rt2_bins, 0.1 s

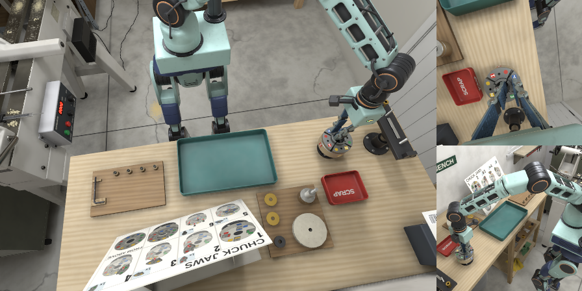R 446 465 104, 1 0 -100, -100 -1 -1, 17. Base. Camera 742 29 809, -41 5 -91, 16 99 -2

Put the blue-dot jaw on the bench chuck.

0 128 128 132 128 128 128 211 128 128 128
